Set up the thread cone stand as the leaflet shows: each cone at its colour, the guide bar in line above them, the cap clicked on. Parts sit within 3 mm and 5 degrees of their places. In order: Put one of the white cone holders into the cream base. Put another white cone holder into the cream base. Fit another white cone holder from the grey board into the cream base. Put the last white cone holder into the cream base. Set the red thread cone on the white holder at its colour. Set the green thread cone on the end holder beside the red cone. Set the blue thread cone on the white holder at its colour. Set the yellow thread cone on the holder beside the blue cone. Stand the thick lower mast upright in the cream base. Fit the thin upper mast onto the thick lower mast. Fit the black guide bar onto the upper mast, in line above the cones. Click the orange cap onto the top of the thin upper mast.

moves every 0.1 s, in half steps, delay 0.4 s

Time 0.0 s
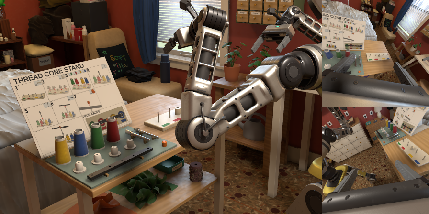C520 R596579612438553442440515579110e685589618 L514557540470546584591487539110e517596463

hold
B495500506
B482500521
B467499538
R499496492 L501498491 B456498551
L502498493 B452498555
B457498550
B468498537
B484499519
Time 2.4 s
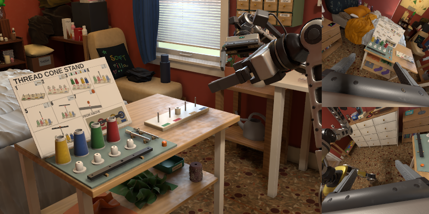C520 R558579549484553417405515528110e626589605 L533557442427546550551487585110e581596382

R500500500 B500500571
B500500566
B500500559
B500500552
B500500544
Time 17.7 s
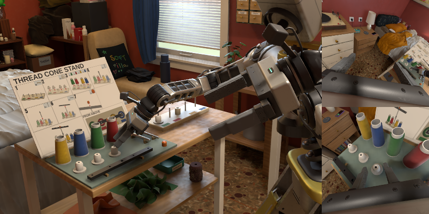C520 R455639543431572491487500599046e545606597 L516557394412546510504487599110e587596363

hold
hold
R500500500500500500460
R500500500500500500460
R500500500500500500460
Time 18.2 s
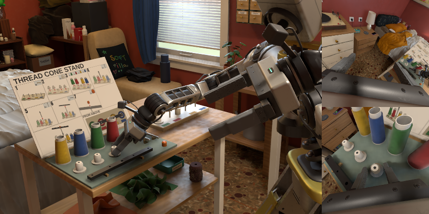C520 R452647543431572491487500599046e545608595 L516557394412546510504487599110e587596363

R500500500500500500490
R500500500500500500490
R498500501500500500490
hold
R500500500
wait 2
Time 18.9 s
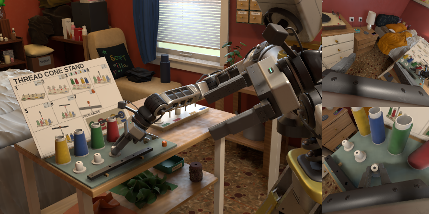C520 R452647543431572491487500599023e545608595 L516557394412546510504487599110e587596363

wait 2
R501478504
R506456509500502500500
R517442528500508500500e508468527
R531442550500512500500
R543458569500514500500
R551480579500516500500
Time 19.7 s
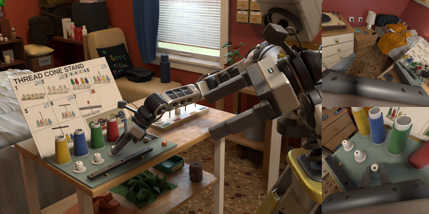C520 R453643543431572492488500599023e545606596 L516557394412546510504487599110e587596363

R553490584500516500500
R554492586500516500500
R554492586500516500500
R555494586499518498500
R555494586499518498500
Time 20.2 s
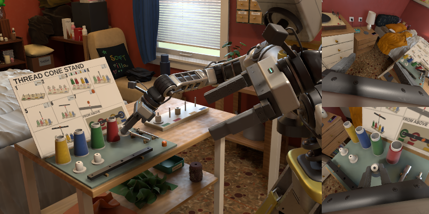C520 R463632560430571500500500600023e558596609 L516557394412546510504487599110e587596363

R554492586500516500500
R554492586500516500500
R555492586502518499500
R555492586502518499500e549414493
R555494586500516500500e549424487
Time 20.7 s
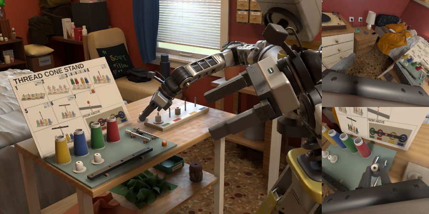C520 R479630584431572511516500599023e577575618 L516557394412546510504487599110e587596363

R554496586500516500500
R551500581499516498500
R539510560499512498500
R524518538500508500500
R511512517
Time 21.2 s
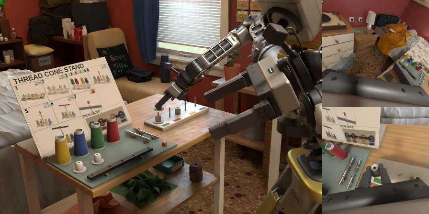C520 R494628608434571522532500595023e591552616 L516557394412546510504487599110e587596363

R503504503
hold
hold
hold
hold
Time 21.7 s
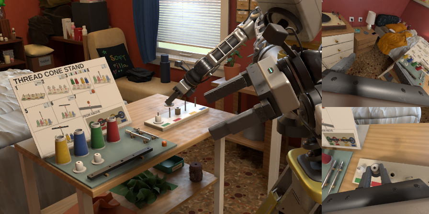C520 R501631620436572527539500592023e594549615 L516557394412546510504487599110e587596363

hold
R500508500
R502514499
R500514500
R500514500
R501524502
R500534500
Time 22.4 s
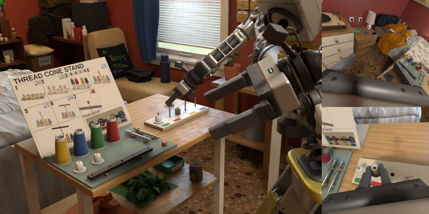C520 R502632619436572527539500592023e594549615 L516557394412546510504487599110e587596363

R500538500
R500536500
R500528500
R500520500
hold
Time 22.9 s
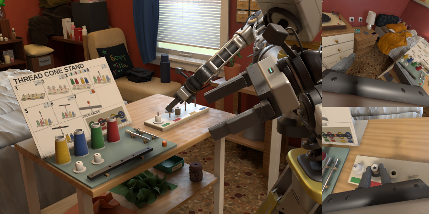C520 R502640619436572527539500592023e592555617 L516557394412546510504487599110e587596363

hold
hold
R500502500500500500515
hold
hold
hold
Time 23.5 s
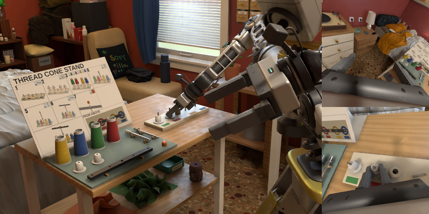C520 R502644620436572527539500592023e590558617 L516557394412546510504487599110e587596363

hold
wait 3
R510482487500496500500
R515468473500492500508
R493464449500488500500
R465470428501484502500
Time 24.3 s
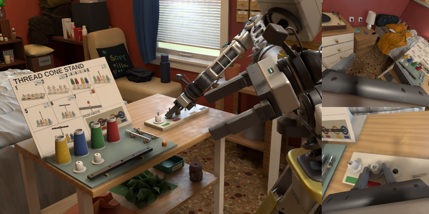C520 R502644620436572527539500592038e590558617 L516557394412546510504487599110e587596363

R445478416501482502500
R435478405499482503500
R433484402498482501500
R434486414498482501500
R437484417498482501500
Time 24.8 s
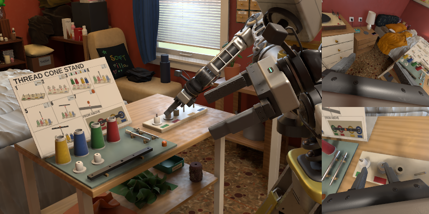C520 R497636606433571521529499596047e590557617 L516557394412546510504488599110e587596363

R439484417501484502500
R438484415501484502500
R439484417501484502500
R439486417501484502500
R438490415498484501500
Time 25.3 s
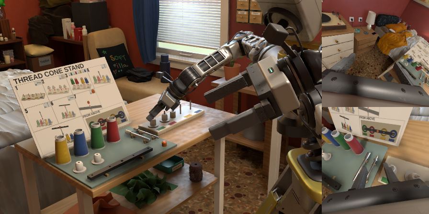C520 R481632583430571510514500599046e578573618 L516557394412546510504487599110e587596363

R438496415498484501500
R439504417501486502500
R442514418501486502500e432534447
R442524420501486502500e437528445
R443530421499486503500
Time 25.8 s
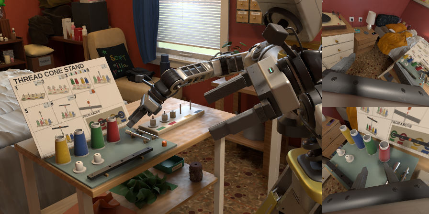C520 R464629560429571499499501600046e558592611 L516557394412546510504487599110e587596363

R447536426499486503500
R460530443501490502500
R472522462500494500500
R486512482
hold
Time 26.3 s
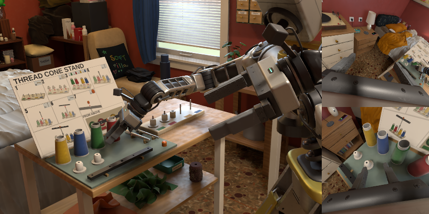C520 R446636535429570489484500599046e537603592 L516557394412546510504487599110e587596363

hold
hold
hold
hold
hold
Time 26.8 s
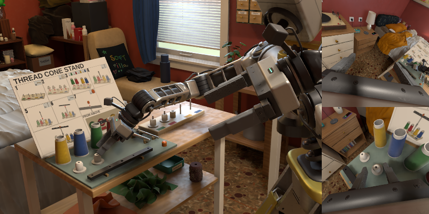C520 R442639530430570487482500598046e533605587 L516557394412546510504487599110e587596363

hold
R493516498
R487532499
R487538499500498500500
R490530497
R495516498
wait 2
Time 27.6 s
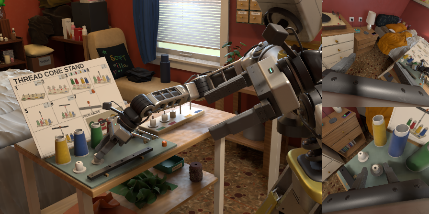C520 R441643530430570487481500598046e533606586 L516557394412546510504487599110e587596363

R500500500500500500460
R500500500500500500460
R500500500500500500471
hold
hold
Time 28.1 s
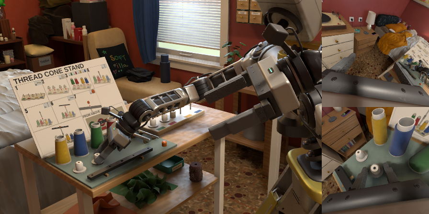C520 R440647530430570486481500598029e533607584 L516557394412546510504487599110e587596363

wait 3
R505478507500502500500
R511456517500504500500
R530456542500508500500
R549466569500514500500
R559476584500516500500e557474568
R563482589500516500500
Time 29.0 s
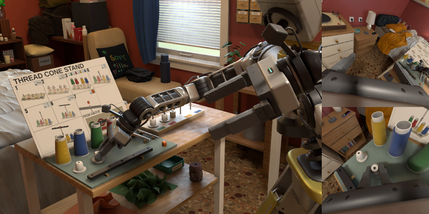C520 R440643531429570487482500598023e533607585 L516557394412546510504487599110e587596363

R563486589500518500500
R565486588500518500500
R563486589500518500500
R563486589500518500500
R566486590499518498500
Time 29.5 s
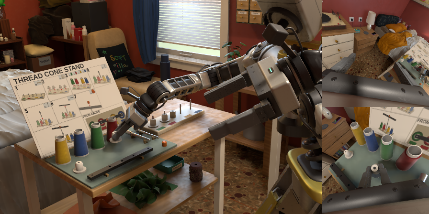C520 R457635553428569498497500600023e549599604 L516557394412546510504487599110e587596363

R565486588501518497500
R563486589502518499500
R563486589500518500500
R565486588500516500500
R565486588500516500500e567406495
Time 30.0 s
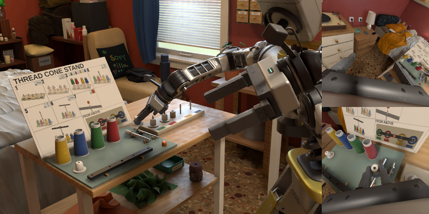C520 R475631578429570510514500599023e570583616 L516557394412546510504487599110e587596363

R565484588500518500500
R564484586500518500500
R565486588499518498500
R565488588499518498500
R564498584502516499500
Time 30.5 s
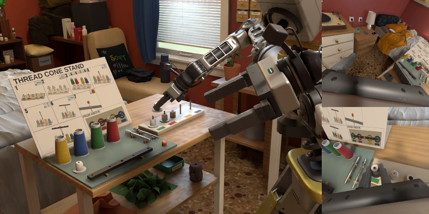C520 R493627602431569522530500595023e590556617 L516557394412546510504487599110e587596363

R557512579502516499500
R538528554500512500500e528518500
R519538527e516538509
R507528508e505528507
R503510501
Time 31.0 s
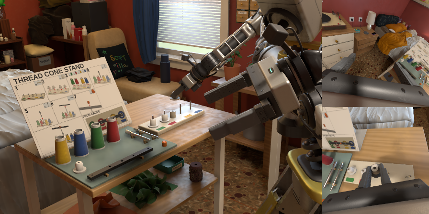C520 R510625626436569533545500589023e603543611 L516557394412546510504487599110e587596363

hold
hold
hold
hold
hold
R500508500
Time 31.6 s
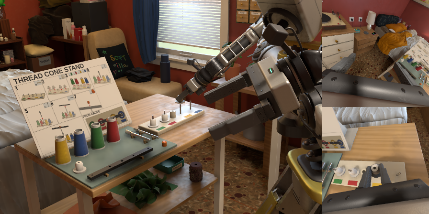C520 R513631629436569534547500588023e605549612 L516557394412546510504487599110e587596363

R502516499
R500522500e500524506
R500528500e501530508
R500538500e499536509
R500546500e499544509
R501538502e502542506
R500524500e505536502
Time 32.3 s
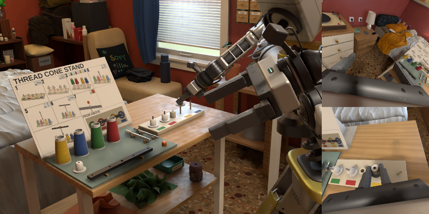C520 R513635629437569534547500588023e605553613 L516557394412546510504487599110e587596363

R500512500e503518501
Re498504501
hold
hold
R500500500500500500515
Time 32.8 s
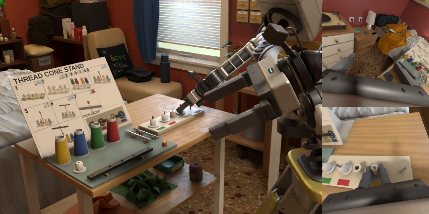C520 R513644629436569534547500588023e606562615 L516557394412546510504487599110e587596363

hold
hold
hold
hold
hold
R514484492500498500500e522498491
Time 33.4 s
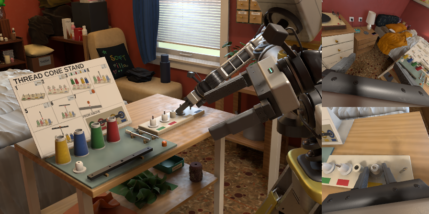C520 R513644629437569534547500588038e605562615 L516557394412546510504487599110e587596363

R524468480500494500508e545494482
R510460455500490500500e539498485
R483462431500486500500e517502495
R458472422500484500500e478510509
R440484420500484500500
R432490420500484500500
R432490420499484503500
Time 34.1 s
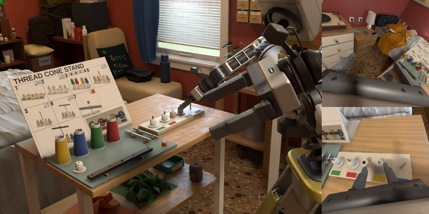C520 R515637622435569530542500591046e612562612 L516557394412546510504487599110e587596363

R432490420499484503500
R432490420500486500500
R433490419500486500500
R433490419501484502500
R432490421501484502500
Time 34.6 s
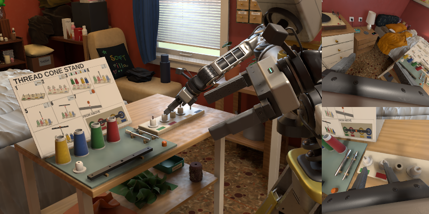C520 R497633597430569519526500597046e595568618 L516557394412546510504487599110e587596363

R432490421498484501500
R433490419498486501500
R433490419501486502500
R433490419501484502500
R434492421500484500500
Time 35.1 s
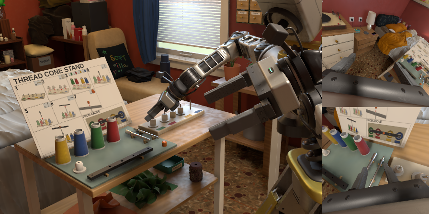C520 R478630575428569508512500599046e569574617 L516557394412546510504487599110e587596363

R434496421501484502500e418506457
R433502419501484502500
R433508419498486501500
R436514420498486501500
R437522422501486502500
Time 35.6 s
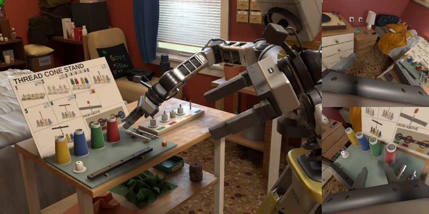C520 R461628555427568499499500600046e550577610 L516557394412546510504487599110e587596363

R437528424501486502500e443514437
R438532426499486503500e447514433
R442530430498488501500
R455526447500490500500
R468520463501492502500
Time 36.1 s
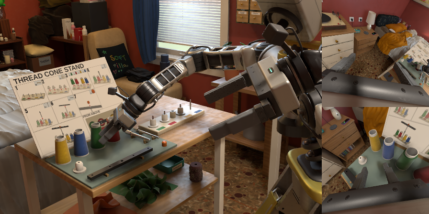C520 R443632532427568489485500599046e530581595 L516557394412546510504487599110e587596363

R484512483
hold
hold
hold
hold
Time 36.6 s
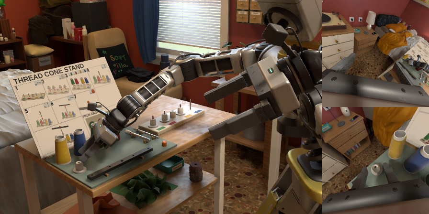C520 R430639517428567482476500597046e518585578 L516557394412546510504487599110e587596363

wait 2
R493518498
R488534496
R488536496
R490530497
R494518500
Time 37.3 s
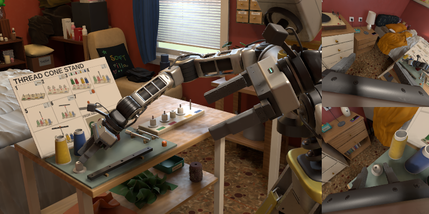C520 R430639517428567482476500597046e518585578 L516557394412546510504487599110e587596363

hold
hold
R500500500500500500460
R500500500500500500460
R500500500500500500462
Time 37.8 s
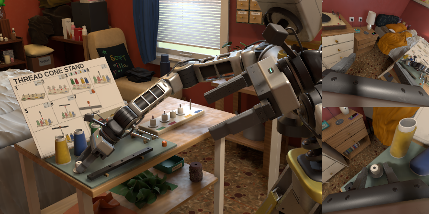C520 R427647517428567482476500597046e517589574 L516557394412546510504487599110e587596363

hold
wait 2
R500474500500502500500
R504448505500504500500
R515430522500508500500e504458531
R530426542499512498500
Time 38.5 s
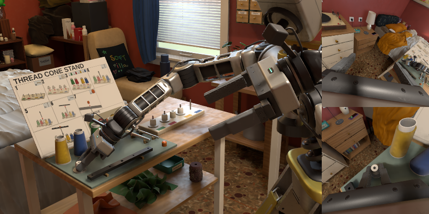C520 R427647517428567482476500597023e517589574 L516557394412546510504487599110e587596363

R547444563499514498500
R560470580500516500500
R565490588500516500500
R567498587500516500500
R567500587502518499500e564492563
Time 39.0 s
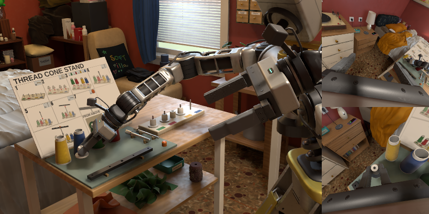C520 R431633521427567486481500598023e519582581 L516557394412546510504487599110e587596363

R568500589501518497500e569486561
R568500589499516498500e573486555
R570502589500516500500
R570502590502518499500
R568500589500518500500
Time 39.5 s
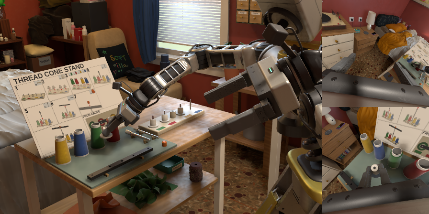C520 R448628544425567498497500600023e535579600 L516557394412546510504487599110e587596363

R567500587500516500500
R567498587499516498500
R567498587499516498500
R569498587500516500500
R569500587502516499500
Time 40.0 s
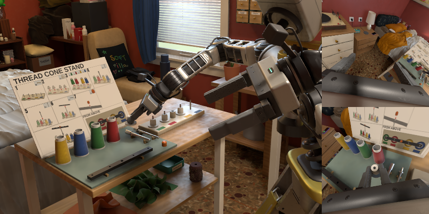C520 R469628571426567510514500599023e563575616 L516557394412546510504487599110e587596363

R567500587502516499500
R568498589500518500500e591480492
R570498589500518500500
R569498587500516500500
R569500587500516500500
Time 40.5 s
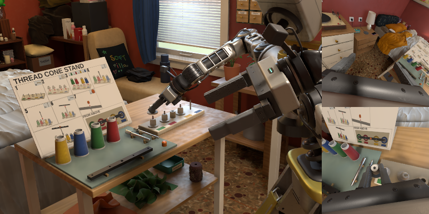C520 R486628593429567521528500596023e584570619 L516557394412546510504487599110e587596363

R569500587500516500500
R567498587502516499500
R566500586501516497500
R565506582499516498500
R550514562500512500500
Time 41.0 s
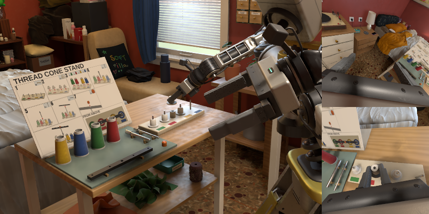C520 R507627620433567533544500590023e611562612 L516557394412546510504487599110e587596363

R533520539500508500500
R514514520
R505506507500502500500
hold
hold
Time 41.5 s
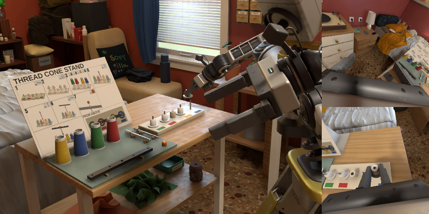C520 R524629640439567541555500583023e620558608 L516557394412546510504487599110e587596363

hold
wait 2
R497506499
R497514499501500502500
R500516500
R500516500
